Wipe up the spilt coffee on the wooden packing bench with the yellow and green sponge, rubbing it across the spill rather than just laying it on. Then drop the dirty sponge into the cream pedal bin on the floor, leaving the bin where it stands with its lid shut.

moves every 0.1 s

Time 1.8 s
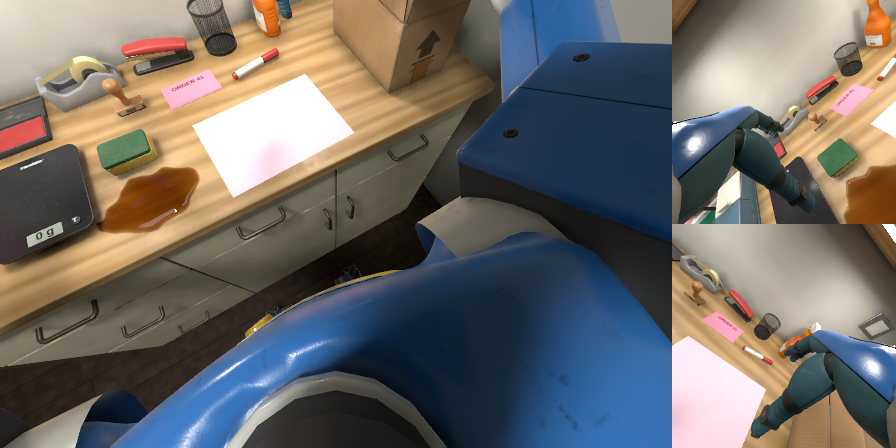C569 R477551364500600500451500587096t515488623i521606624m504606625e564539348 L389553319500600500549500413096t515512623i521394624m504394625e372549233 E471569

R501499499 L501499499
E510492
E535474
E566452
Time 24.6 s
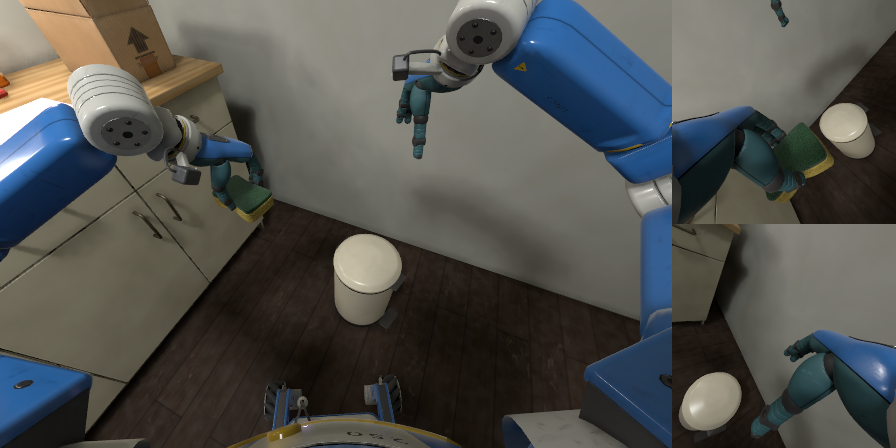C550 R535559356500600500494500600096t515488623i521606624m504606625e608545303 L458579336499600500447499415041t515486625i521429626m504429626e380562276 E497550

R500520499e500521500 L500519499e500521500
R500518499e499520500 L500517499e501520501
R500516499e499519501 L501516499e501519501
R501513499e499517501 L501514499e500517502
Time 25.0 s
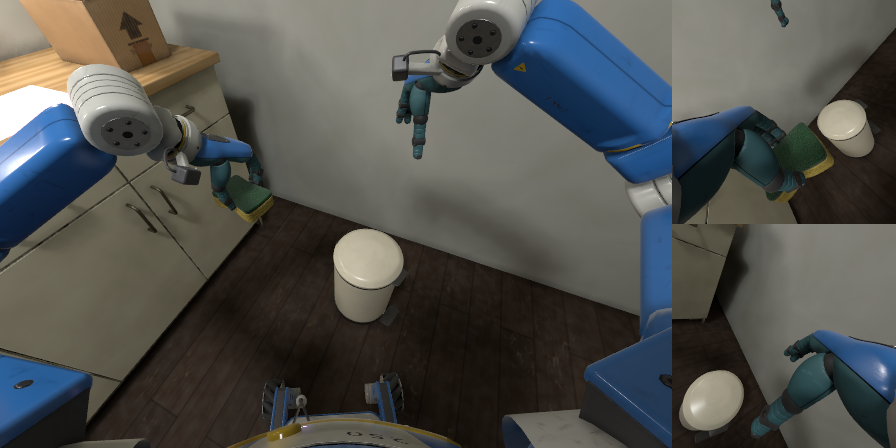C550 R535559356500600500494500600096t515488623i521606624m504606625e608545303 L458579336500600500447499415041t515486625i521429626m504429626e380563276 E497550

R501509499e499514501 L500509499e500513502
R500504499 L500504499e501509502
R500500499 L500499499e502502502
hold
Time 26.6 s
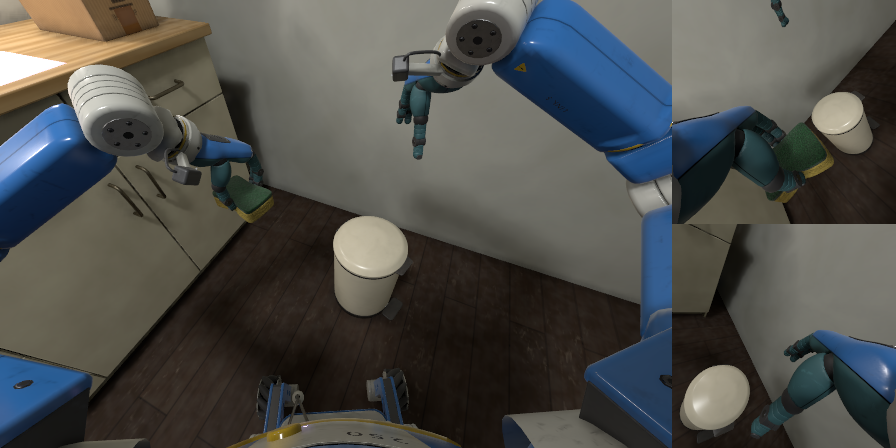C550 R535559356500600500494500600096t515488623i521606624m504606625e608544303 L458579336500600500447499415041t515486625i521429626m504429626e380562276 E497550

R500521499e499524500 L500522499e500523500
R500520499e499522501 L500520499e500522501
R500521499e500523500 L500521499e501523501
R500521500e500523500 L500521499e501523501
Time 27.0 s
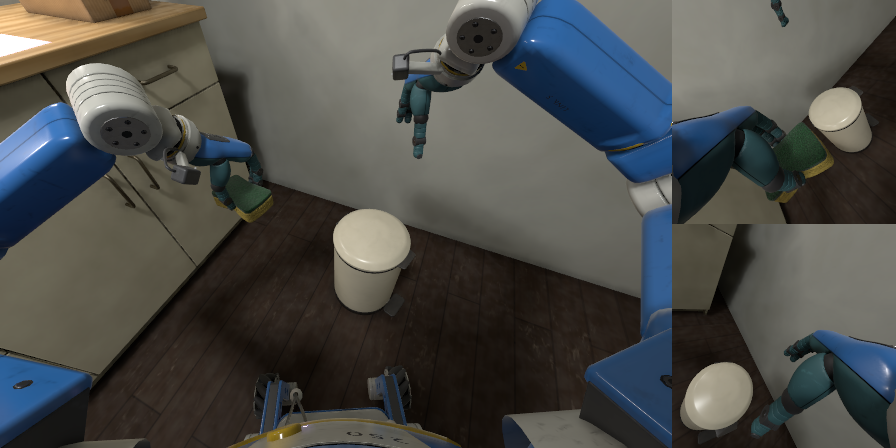C550 R535559356500600500494500600096t515488623i521606624m504606625e608544303 L458579336499600500447499415041t515486625i521429626m504429626e380562276 E497550

R500522500e500524500 L500522499e501524500
R500519499e499521500 L501519499e501521501
R500517499e500520500 L501517499e500519501
R500518499e500521500 L500518499e500520501
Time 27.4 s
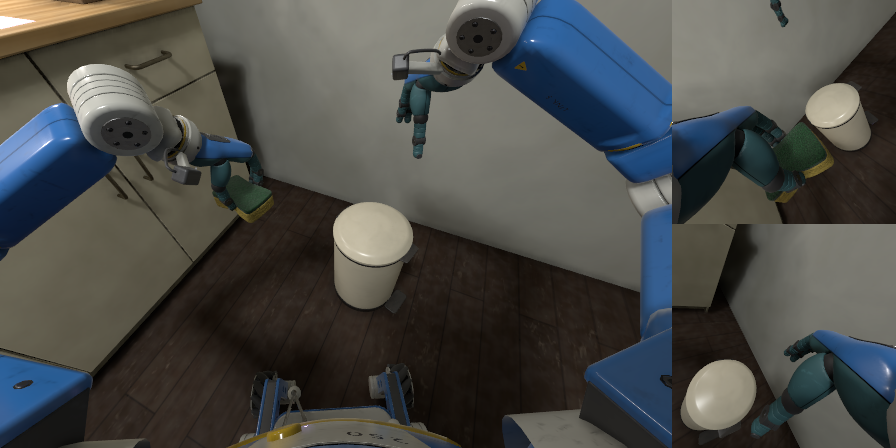C550 R535559356500600500494500600096t515488623i521606624m504606625e608544304 L458579336499600500447499415041t515486625i521429626m504429626e380562276 E497550

R501523499e500524500 L500522500e500524500
R501522499e500523500 L500521500e501523501
R500521499e500523500 L500521499e500523500
R500520499e499523501 L500521499e500523500
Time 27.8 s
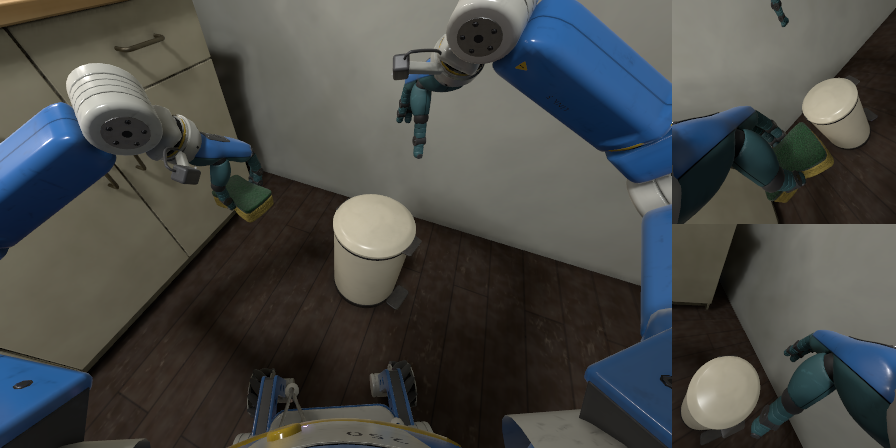C550 R535559356500600500494500600096t515488623i521606624m504606625e608544303 L458579336499600500447499415041t515486625i521429626m504429626e380562276 E497550

R500521499e499523501 L500521499e500523500
R500521500e500523500 L500521500e501523501
R500521500e500523500 L500521499e500523501
R500520499e499523501 L500520499e501523501
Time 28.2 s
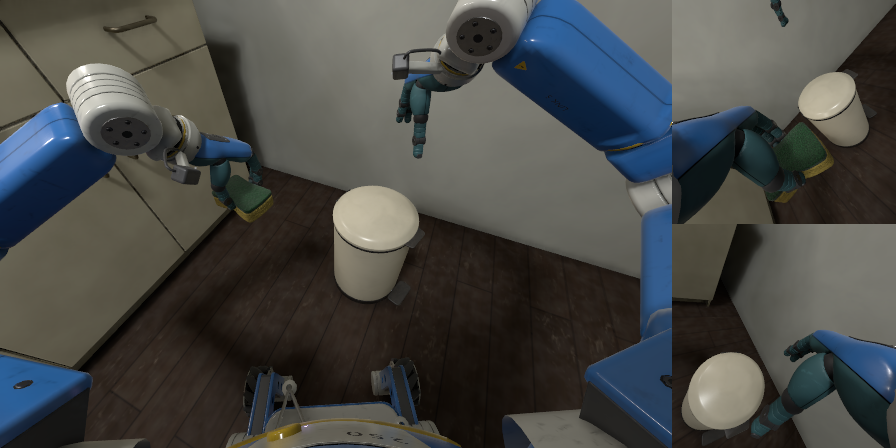C550 R535559356500600500494500600096t515488623i521606624m504606625e608544304 L458579336499600500447499415041t515486625i521429626m504429626e380562276 E497550

R500517499e499521501 L500516499e501520502
R500511499e499516501 L501511500e501515503
R501506499e499509501 L500506500e501509502
hold
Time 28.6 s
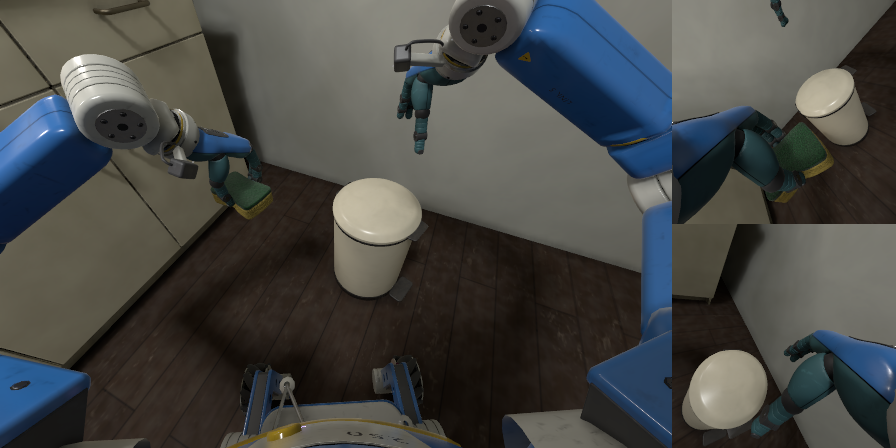C550 R535557356500600500494500600096t515488623i521606624m504606625e607544304 L458577336499600500447499415041t515486625i521429626m504429626e380562277 E497550

L500499499
hold
R500500500
hold
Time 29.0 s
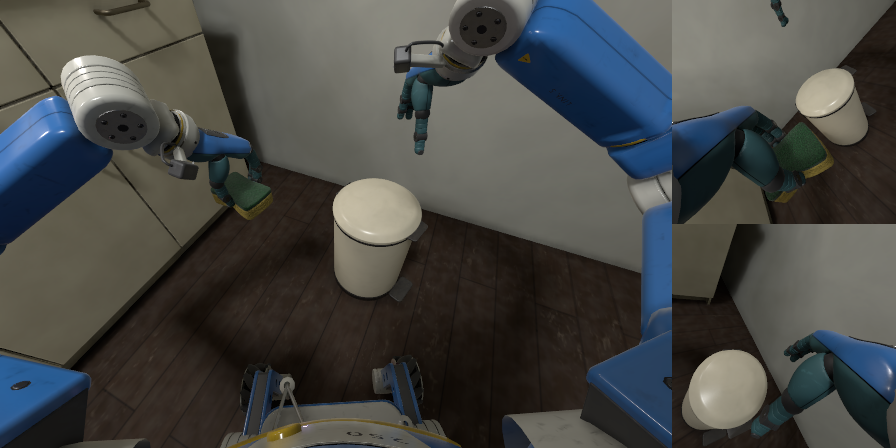C550 R535557356500600500494500600096t515488623i521606624m504606625e607545304 L458577336499600500447499415041t515486625i521429626m504429626e380562277 E497550

hold
R500499499t515509502i501506498m500502500
Rt545536498i502518491m500514497
Rt559566481i504527484m500523494
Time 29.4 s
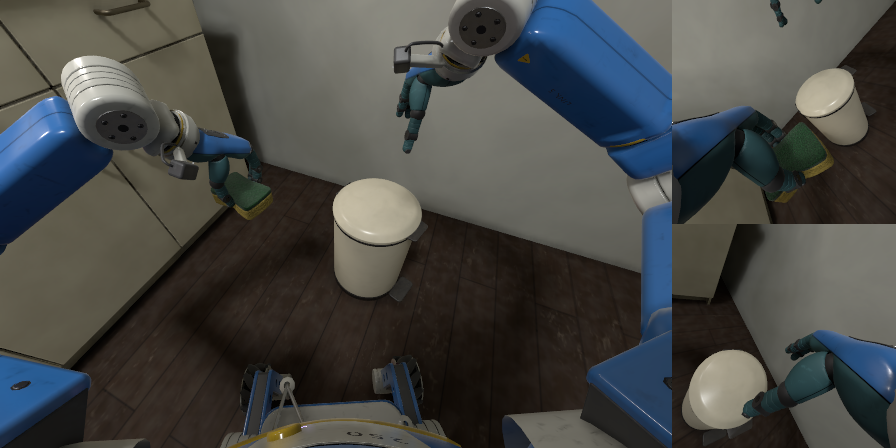C550 R535557356500600500494500600094t545506625i522616620m504614624e607545304 L458577336499600500447499415041t515486625i521429626m504429626e380562277 E497550

Rt542587461i504531477m500535485
Rt503583453i503520483m500530483
Rt480556467i502510490
Rt481526485m500510491
